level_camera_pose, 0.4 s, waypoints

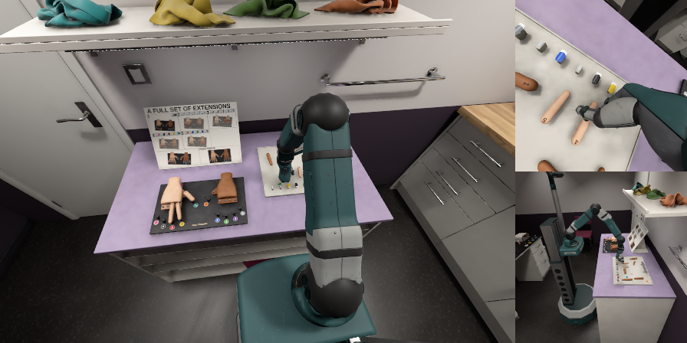R 131 760 583, 6 80 60, -8 60 -80, 0, tips 55 41 118, 21 47 121, 6 40 64. Base. Head -9 52. Camera 781, 0 78 62, 100 0 0
R533690396506580560492560420000t500500500i500500500m500500500 B500500500 E500500

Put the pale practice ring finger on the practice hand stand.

Rt494500502i500501500 E501500
